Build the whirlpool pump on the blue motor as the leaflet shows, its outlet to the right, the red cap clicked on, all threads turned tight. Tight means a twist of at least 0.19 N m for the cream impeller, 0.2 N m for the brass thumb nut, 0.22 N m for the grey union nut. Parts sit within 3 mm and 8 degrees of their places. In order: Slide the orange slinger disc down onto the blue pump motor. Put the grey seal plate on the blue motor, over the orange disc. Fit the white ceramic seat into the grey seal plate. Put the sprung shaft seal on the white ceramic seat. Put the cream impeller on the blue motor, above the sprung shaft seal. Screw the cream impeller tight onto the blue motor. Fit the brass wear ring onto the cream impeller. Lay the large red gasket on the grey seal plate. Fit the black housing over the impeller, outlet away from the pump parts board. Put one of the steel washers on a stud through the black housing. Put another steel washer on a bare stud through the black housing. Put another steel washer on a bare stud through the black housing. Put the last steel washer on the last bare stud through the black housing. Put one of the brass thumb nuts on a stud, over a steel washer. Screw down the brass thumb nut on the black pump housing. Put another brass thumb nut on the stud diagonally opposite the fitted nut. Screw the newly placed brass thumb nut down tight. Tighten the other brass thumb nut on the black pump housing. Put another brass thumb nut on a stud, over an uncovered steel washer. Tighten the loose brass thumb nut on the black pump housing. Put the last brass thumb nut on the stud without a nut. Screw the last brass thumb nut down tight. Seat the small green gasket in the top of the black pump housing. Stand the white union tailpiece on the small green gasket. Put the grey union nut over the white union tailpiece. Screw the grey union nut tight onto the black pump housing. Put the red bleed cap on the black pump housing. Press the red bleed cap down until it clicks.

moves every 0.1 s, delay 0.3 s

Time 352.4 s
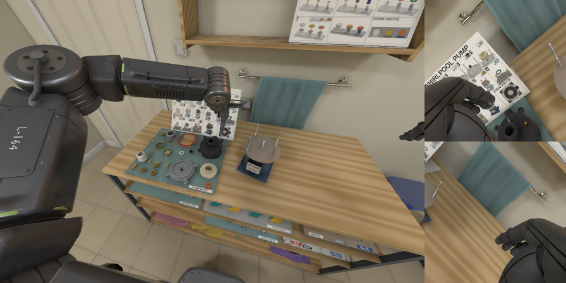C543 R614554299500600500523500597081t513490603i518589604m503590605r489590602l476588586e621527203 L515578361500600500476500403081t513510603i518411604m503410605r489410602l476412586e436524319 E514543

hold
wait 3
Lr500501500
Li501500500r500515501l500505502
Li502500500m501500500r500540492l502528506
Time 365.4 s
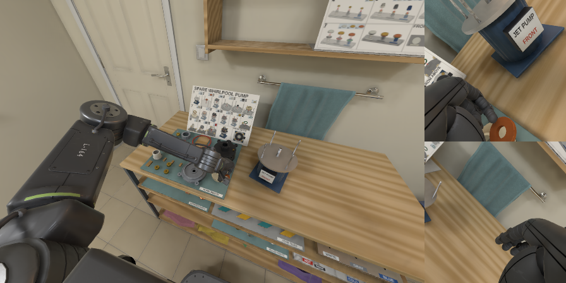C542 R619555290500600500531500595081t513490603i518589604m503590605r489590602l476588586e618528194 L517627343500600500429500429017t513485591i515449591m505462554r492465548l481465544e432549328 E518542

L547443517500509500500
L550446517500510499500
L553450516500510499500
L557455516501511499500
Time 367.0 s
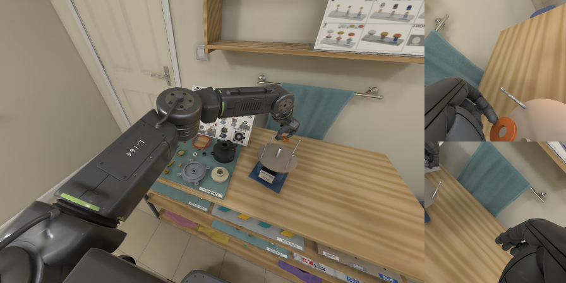C542 R619555290500600500531500595081t513490603i518589604m503590605r489590602l476588586e618527194 L572592359500600499409499460017t513485590i515449592m505462554r492465548l481465544e481542323 E518542

hold
hold
L498499499500500498500
L498498500500500495500
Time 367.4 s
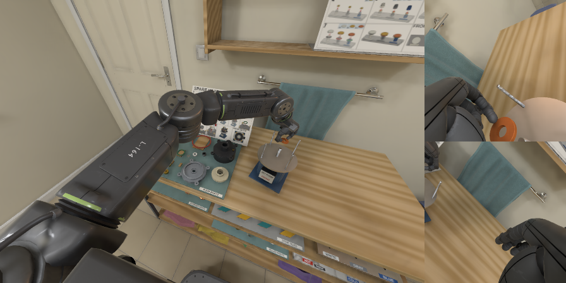C542 R619555290500600500531500595081t513490603i518589604m503590605r489590602l476588586e618528194 L572593360500600500409500460017t513485590i515449592m505462554r492465548l481465544e481543323 E518542

L498498500500501493500
L497498501500501492500
L497498501499501493500
L498499501499500494500
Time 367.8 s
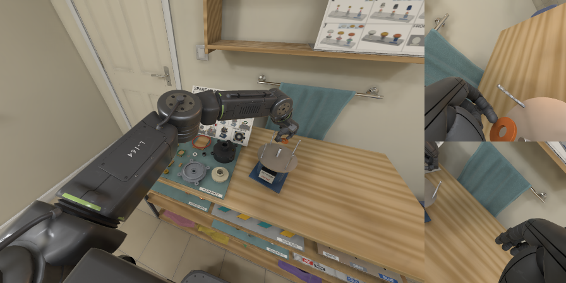C542 R619555290500600500531500595081t513490603i518589604m503590605r489590602l476588586e618528194 L572593360501600500409501459017t513485590i515449592m505462554r492465548l481465544e480543323 E518542

hold
hold
hold
L498499499500500499500
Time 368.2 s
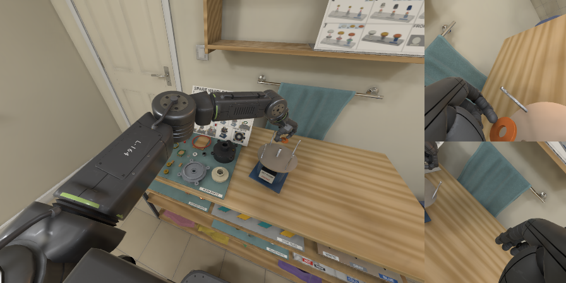C542 R619555290500600500531500595081t513490603i518589604m503590605r489590602l476588586e618528194 L572593360509600499409508460017t513485590i515449592m505462554r492465548l481465544e477544325 E518542

hold
hold
hold
L499501499i501505498
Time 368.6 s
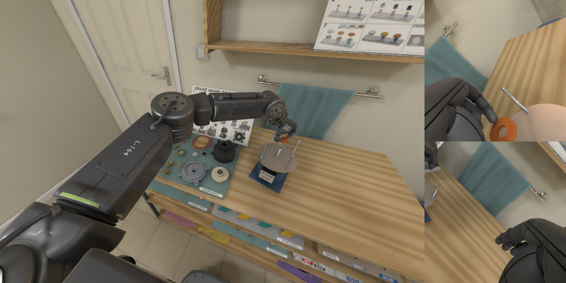C542 R619555290500600500531500595081t513490603i518589604m503590605r489590602l476588586e618528194 L572593360511599499409509460017t513485590i515449592m505462554r492465548l481465544e476545325 E518542

L499504499
L499506499
L499507499500500499500
L499507499
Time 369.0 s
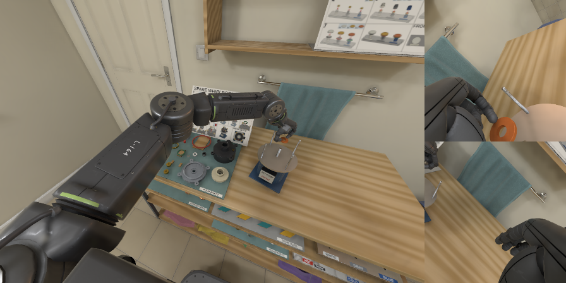C542 R619555290500600500531500595081t513490603i518589604m503590605r489590602l476588586e618528194 L572593360511599499409510460017t513485590i515449592m505462554r492465548l481465544e476545325 E518542

L499507499
L499507499
L499507499
L499507499
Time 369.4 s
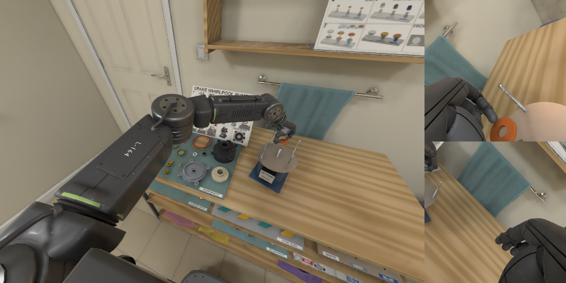C542 R619555290500600500531500595081t513490603i518589604m503590605r489590602l476588586e618528194 L572595360512599499409510460017t513485590i515449592m505462554r492465548l481465544e476546325 E518542

L498507499
L498507499
L498507499
L498507499
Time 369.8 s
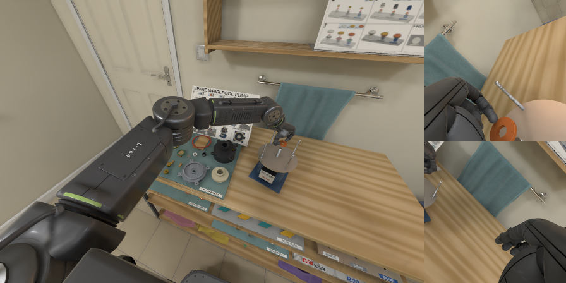C542 R619555290500600500531500595081t513490603i518589604m503590605r489590602l476588586e618528194 L572598360512599499409510460017t513485590i515449592m505462554r492465548l481465544e476548325 E518542

L499507499
L499507499
L499507499
L498507499
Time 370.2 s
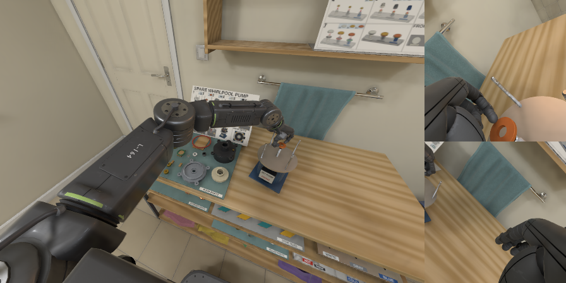C542 R619555290500600500531500595081t513490603i518589604m503590605r489590602l476588586e618528194 L572600360512599499409510460017t513485590i515449592m505462554r492465548l481465544e476549325 E518542

L498507499
L498505499e501502499
L499504499e503502499
Le503501499
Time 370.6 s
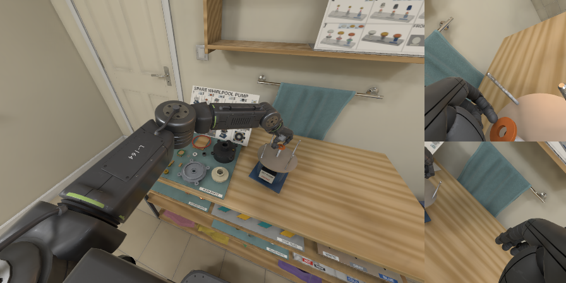C542 R619555290500600500531500595081t513490603i518589604m503590605r489590602l476588586e618528194 L572602360512599499409510460017t513485590i515449592m505462554r492465548l481465544e476550325 E518542

L499503499
L499504499
L499499499
Lt501499500
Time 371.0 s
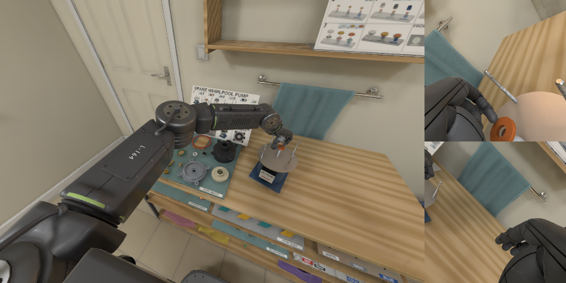C542 R619555290500600500531500595081t513490603i518589604m503590605r489590602l476588586e618528194 L572603360512599499409511460017t513485590i515449592m505462554r492465548l481465544e477550326 E518542

L499498499
hold
hold
hold
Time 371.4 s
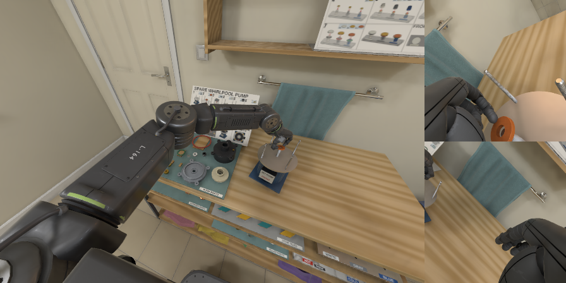C542 R619555290500600500531500595081t513490603i518589604m503590605r489590602l476588586e618528194 L572603360512599499409510460017t513485590i515449592m505462554r492465548l481465544e477551325 E518542

L499495499
L499490499
L498484499
L498480499
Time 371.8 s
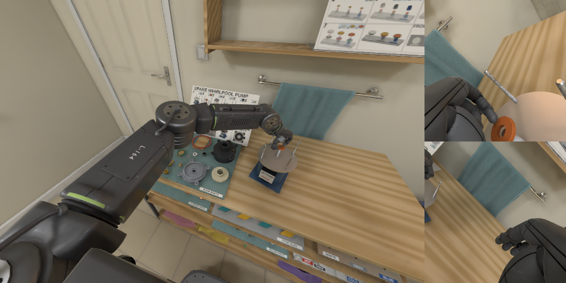C542 R619555290500600500531500595081t513490603i518589604m503590605r489590602l476588586e618528194 L572603360512599499409510460017t513485590i515449592m505462554r492465548l481465544e477551325 E518542

L498478499
L499479499
L499485499
hold
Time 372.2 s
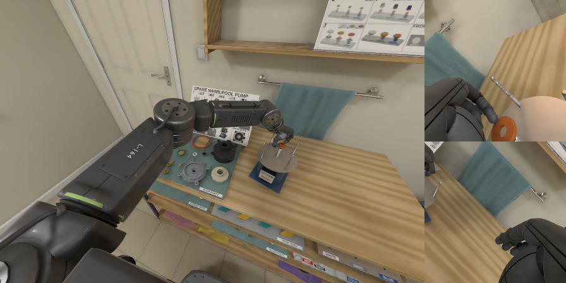C542 R619555290500600500531500595081t513490603i518589604m503590605r489590602l476588586e618528194 L572599360512599499409510460017t514485591i515449592m505462554r492465548l481465544e476549325 E518542

hold
hold
L498499499
hold
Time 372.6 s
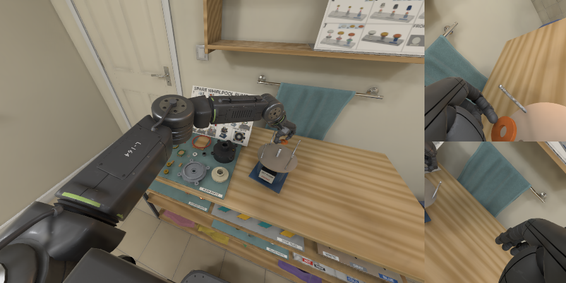C542 R619555290500600500531500595081t513490603i518589604m503590605r489590602l476588586e618528194 L572595360512599499409510460017t514485591i515449592m505462554r492465548l481465544e476547325 E518542

hold
L498498499502500501500
L499496500504500502500
L499495499505500503500
L499494499506500504500
L498495499506500504500
L498495499505500503500
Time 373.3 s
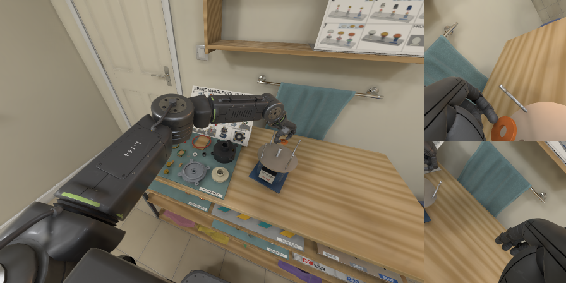C542 R619555290500600500531500595081t513490603i518589604m503590605r489590602l476588586e618528194 L572594360511599500409510460017t514485591i515449592m505462554r492465548l481465544e476546325 E518542

L498496500503500502500t499498500i501505497
hold
hold
L499499499
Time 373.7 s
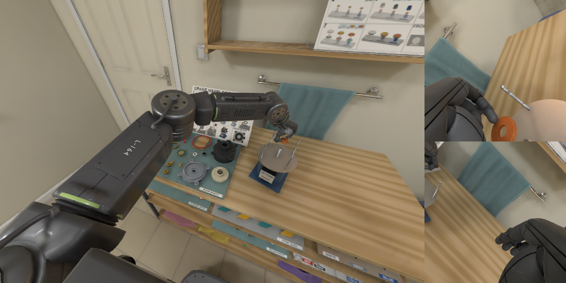C542 R619555290500600500531500595081t513490603i518589604m503590605r489590602l476588586e618528194 L572593361507600506408509461017t514485591i515449592m505462554r492465548l481465544e477543325 E518542

hold
hold
L499500499
L499503499499500501500
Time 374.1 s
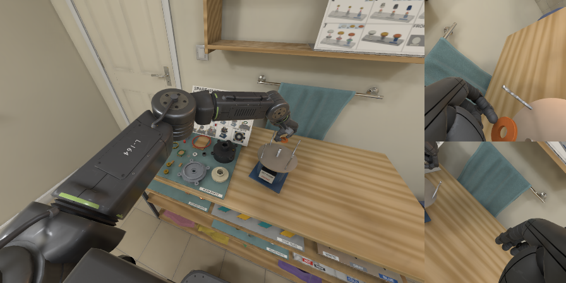C542 R619555290500600500531500595081t513490603i518589604m503590605r489590602l476588586e618528194 L572593361506600507408508461017t513485592i515450592m505462554r492465548l481465544e477543324 E518542

L499505499498500502500
L499506499
L499506499498500502500
L499507498498500502500
L499507498498500503500
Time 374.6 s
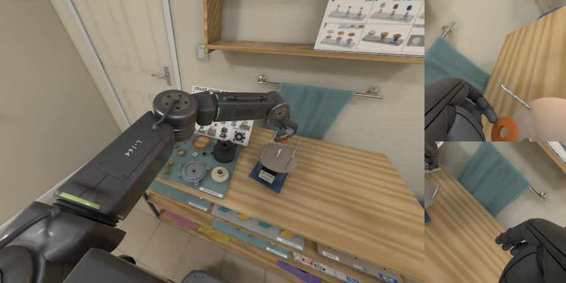C542 R619555290500600500531500595081t513490603i518589604m503590605r489590602l476588586e618528194 L572594361505600506408507461017t513485592i515450591m505462554r492465548l481465544e478543324 E518542

L499507498497500503500
L499507499
L499507499
L499507499
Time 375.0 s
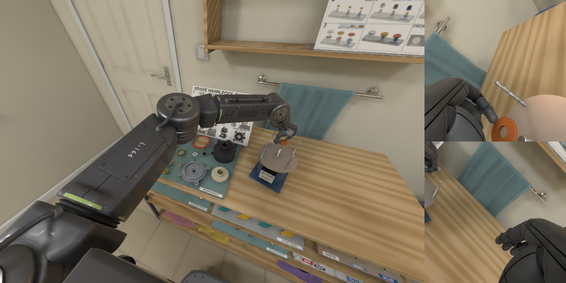C542 R619555290500600500531500595081t513490603i518589604m503590605r489590602l476588586e618528194 L572596361502600504408504461017t513485592i515450591m505462554r492465548l481465544e480545324 E518542

L498507499
L498507499
L498507499
L498507499
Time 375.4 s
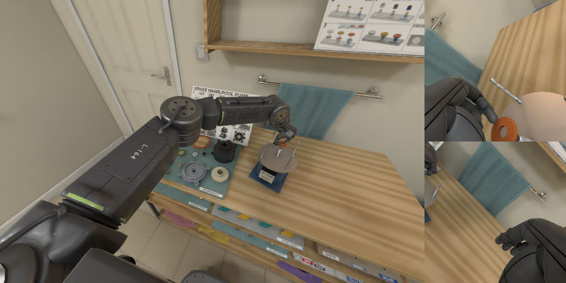C542 R619555290500600500531500595081t513490603i518589604m503590605r489590602l476588586e618528194 L572598360501600502408502461017t513485592i515450591m505462554r492465548l481465544e481547323 E518542

L499507499
L499507499
L499506499e505502499
L498505499t499498498i500504499
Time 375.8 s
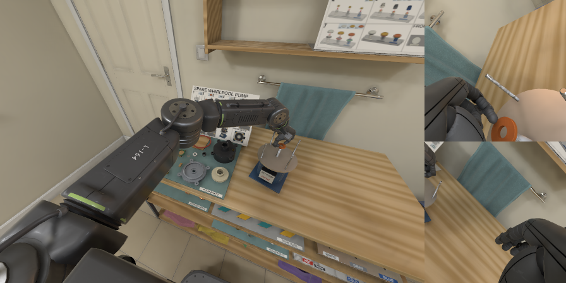C542 R619555290500600500531500595081t513490603i518589604m503590605r489590602l476588586e618528194 L572601360501600502408502461017t513485592i515450591m505462554r492465548l481465544e481548323 E518542

L498504499
L498503499
L498502499
L498502499
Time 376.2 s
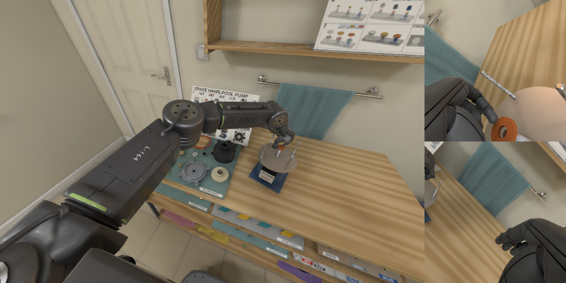C542 R619555290500600500531500595081t513490603i518589604m503590605r489590602l476588586e618528194 L572603360501600502408501461017t513485591i515449592m505462554r492465548l481465544e481549323 E518542

L499503500
L499504500
L499499499
hold
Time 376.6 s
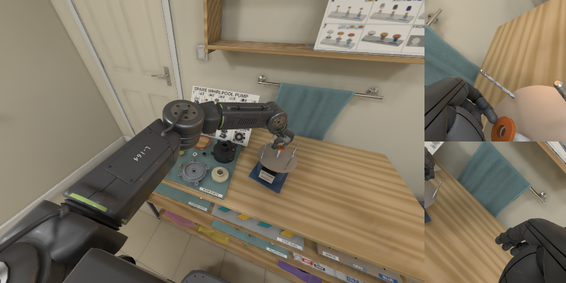C542 R619555290500600500531500595081t513490603i518589604m503590605r489590602l476588586e618528194 L572604360501600502408502461017t513485590i515449593m505462554r492465548l481465544e482549324 E518542

hold
hold
hold
hold
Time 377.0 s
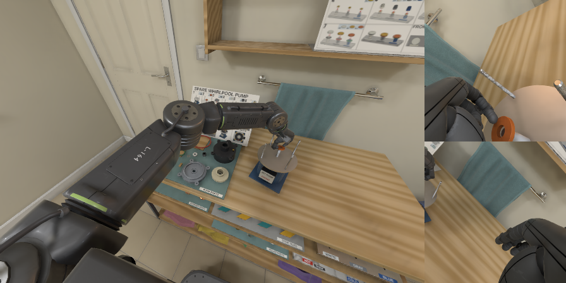C542 R619555290500600500531500595081t513490603i518589604m503590605r489590602l476588586e618528194 L572604360501600502408501461017t512485590i515449592m505462554r492465548l481465544e482549323 E518542

L498495500t501499499
L498489500t501500500i501503498m500500501l501501501
L499483499r500500501
L499479499m500501502
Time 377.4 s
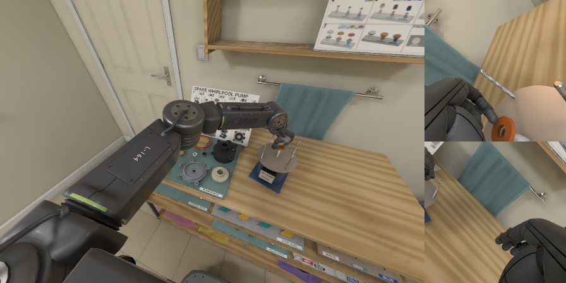C542 R619555290500600500531500595081t513490603i518589604m503590605r489590602l476588586e618528194 L572604360501600502408502461017t512485591i515449592m505462554r492465548l481465544e482549323 E518542

L499478499l500500501
L498480499
L498485499
hold
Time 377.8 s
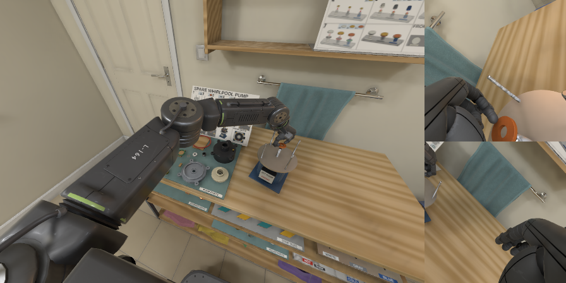C542 R619555290500600500531500595081t513490603i518589604m503590605r489590602l476588586e618528194 L572599360501600502408502461017t514486591i515450592m505463555r492465549l482466545e481547323 E518542

hold
hold
hold
hold
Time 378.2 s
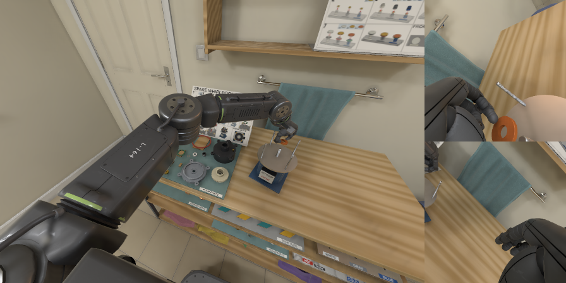C542 R619555290500600500531500595081t513490603i518589604m503590605r489590602l476588586e618528194 L572595361501600502408502461017t514486591i515450592m505463556r492465549l482466545e481545323 E518542

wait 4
L498501499
L498503499501500500500
L498505499
L498507499502499500500
L498507499502499501500
L498507499503500501500
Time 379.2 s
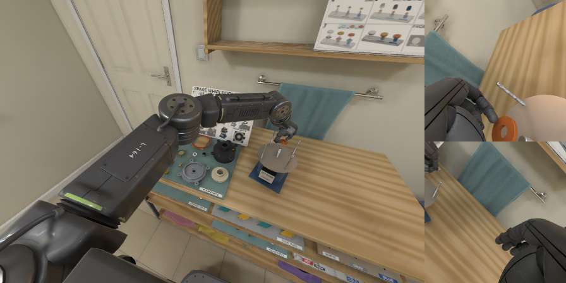C542 R619555290500600500531500595081t513490603i518589604m503590605r489590602l476588586e618528194 L572595360501600502408502461017t514486591i515449592m505463556r492465549l482466545e481545323 E518542

L499507499503500500500
L499507499503500500500
L498508499
L498507499
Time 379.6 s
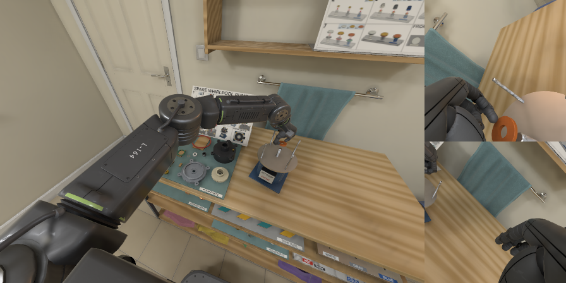C542 R619555290500600500531500595081t513490603i518589604m503590605r489590602l476588586e618528194 L572598361500600504408502460017t514486591i515449592m505463556r492465549l482466545e481546323 E518542

L499507499
L499507499
L499507499
L498507499
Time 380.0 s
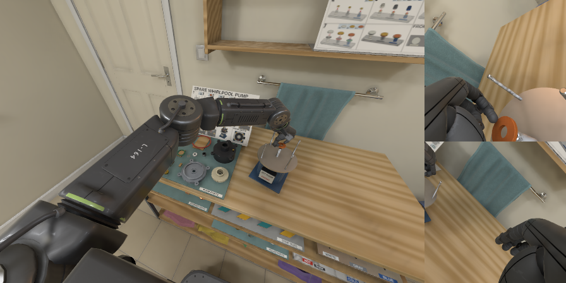C542 R619555290500600500531500595081t513490603i518589604m503590605r489590602l476588586e618528194 L572600361500600507408503460018t514486591i515449592m505463556r492465549l482466545e481546324 E518542

L498507499
L498505499
L499504499
L499502499e503498498
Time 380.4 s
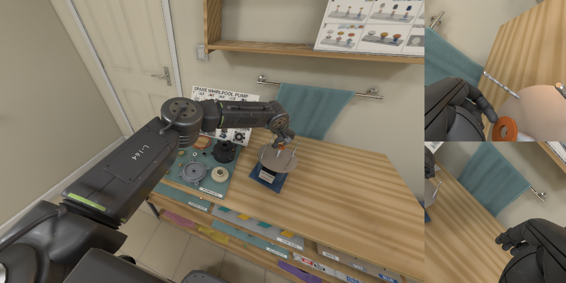C542 R619555290500600500531500595081t513490603i518589604m503590605r489590602l476588586e618528194 L572602361500600507408503460018t514486591i515449592m505463556r492465549l482466545e481548324 E518542

L499502499e504500499
L499502500e503498498
L499502500t499499499i500502499r500501501e502502499
L498502500m500500501
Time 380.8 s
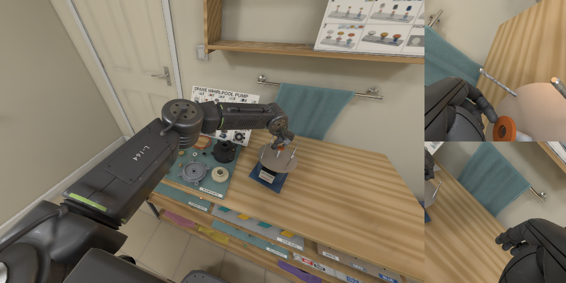C542 R619555290500600500531500595081t513490603i518589604m503590605r489590602l476588586e618528194 L572604361500600507408503460018t514486591i515449592m505463556r492465549l482466545e481549324 E518542

L498503500
L498505500t500498499
L499507499i500503499
L499499499t500497499m500499499r499499499
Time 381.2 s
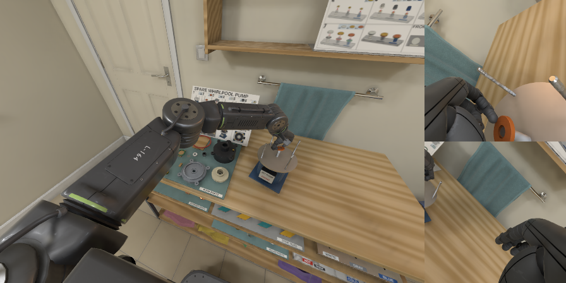C542 R619555290500600500531500595081t513490603i518589604m503590605r489590602l476588586e618528194 L572605361500600507408503460018t513486591i515449592m505463556r492465550l482466545e482548324 E518542

Ll500500499
Lm500499498
Li501504498r500500499
hold
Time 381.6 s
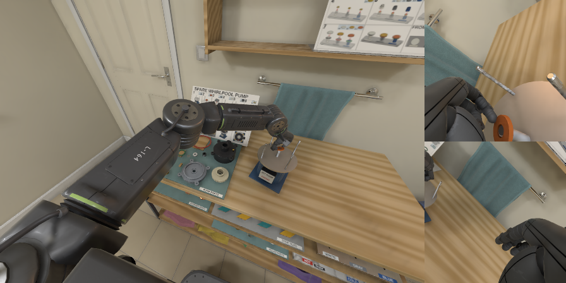C542 R619555290500600500531500595081t513490603i518589604m503590605r489590602l476588586e618528195 L572605361500600507408503460017t513486590i515449591m505463557r492465550l482466545e482549324 E518542

hold
L499494500
L499488500
L499481500r500499499
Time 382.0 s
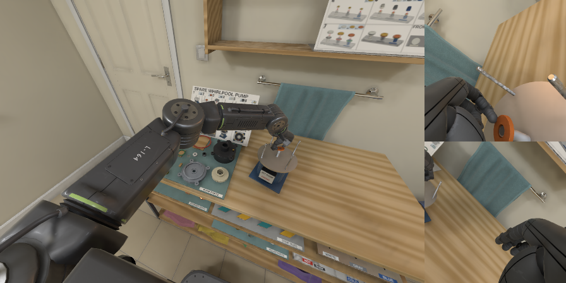C542 R619555290500600500531500595081t513490603i518589604m503590605r489590602l476588586e618528194 L572605361500600507408503460018t513486591i515449592m505462555r491465549l482466544e481548324 E518542

L499477499i500505498
L498476499t500497500i500504500
L498477498t500501501i499498502m500501502r500501502l501500501
Lt501496501i500503502m500501508r500502507l501501506
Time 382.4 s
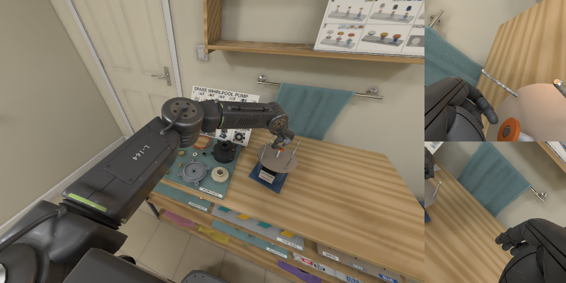C542 R619555290500600500531500595081t513490603i518589604m503590605r489590602l476588586e618528194 L572603361500600507408503460015t513484590i516452590m505462555r491465549l482466544e481547323 E518542

L499491499t501496500i500503501
Lt501495500
Lt501495500i501503500
Lt500495500i500502500
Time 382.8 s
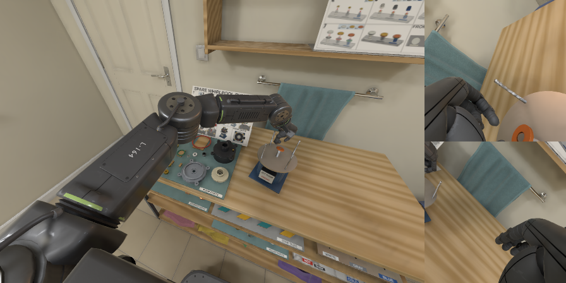C542 R619555290500600500531500595081t513490603i518589604m503590605r489590602l476588586e618528194 L572596361500600507408503460012t513483590i515453592m505463557r492465551l482466546e480544323 E518542

Lt500495500
Lt500495500
Lt500497501i500499502
Lt500504506i498489509m499499509
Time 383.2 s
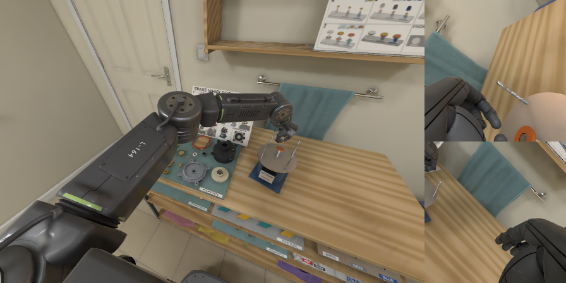C542 R619555290500600500531500595081t513490603i518589604m503590605r489590602l476588586e618528194 L572595361500600507408503460003t514476591i516457592m505463562r492466555l482467550e480544323 E518542

Lt500518513i498475514m499492527
Lt501532512i501462511m498468540
Lt498532507i504466504m500450533
Lt500520501m501454517
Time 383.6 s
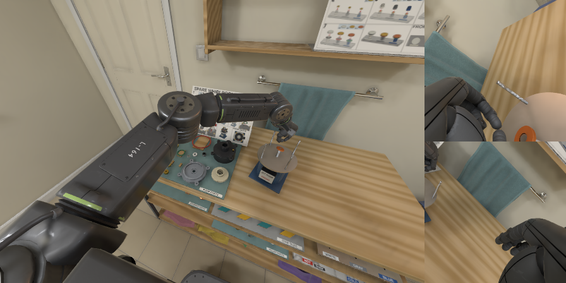C542 R619555290500600500531500595081t513490603i518589604m503590605r489590602l476588586e618528194 L572595361500600507408503460001t514473592i516455595m505464564r492466555l482467550e481544323 E518542

Lt498510499i504490498m501477504
Lt499504499m501490499
hold
hold
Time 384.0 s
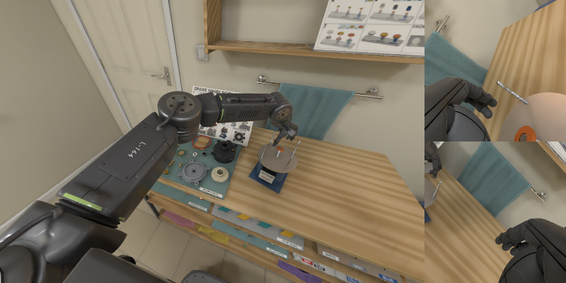C542 R619555290500600500531500595081t513490603i518589604m503590605r489590602l476588586e618528194 L572595361500600507408503460076t514506604i517415606m504420606r492466555l482467550e481544323 E518542

L498499499499498500500t500497501i500503501m500503500
L498500498498497501500t500492501i500509501m500510500
L498500498498495502500t500489501i500512501m500512500
L499500498498495502500t500488500i500511500m500512500
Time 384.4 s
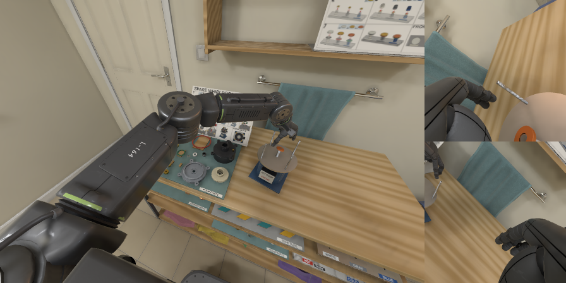C542 R619555290500600500531500595081t513490603i518589604m503590605r489590602l476588586e618528194 L572595361500600507408503460081t513510603i520411605m505411605r492466555l482467550e481544323 E518542

L499500498498494502500t500489500i500509499m500512500
L499500498498494502500t500498500i500499500m500501500
L498500498497494502500t500488500i500506500m500507499r500500499l500500499e507505498
L498500498497495502500t500497500i500502500m500502500r500500501l500501500
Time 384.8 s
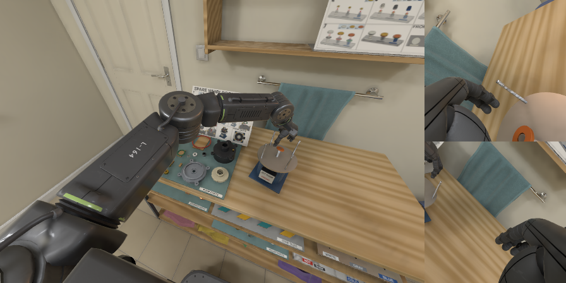C542 R619555290500600500531500595081t513490603i518589604m503590605r489590602l476588586e618528194 L572595360498600505410500456064t513499605i520423606m505422605r492466555l482467550e482544323 E518542

L498500498497495502500t500496500m500504500e505508498
L499500499498495502500t500499500r500500501
L499500498498494502500t501484498i500507500m500508499r500500498l500499499e508508498
L499501498498494502500t500500499i500502500m500501500r500500499l500499500
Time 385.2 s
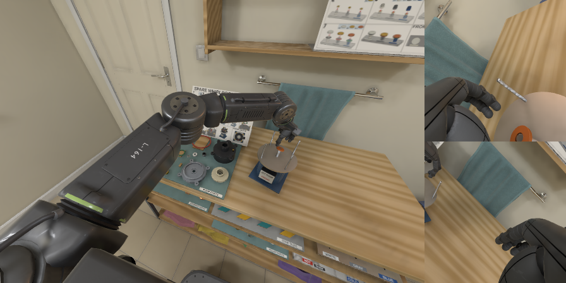C542 R619555290500600500531500595081t513490603i518589604m503590605r489590602l476588586e618528194 L572596360496600502413497451048t513490605i520429606m505430605r492466555l482467550e483544322 E518542

L498500498498494502500t500503500
L498500498498494502500r500500501e509507498
L498500498498495503500
L499501498498495503500
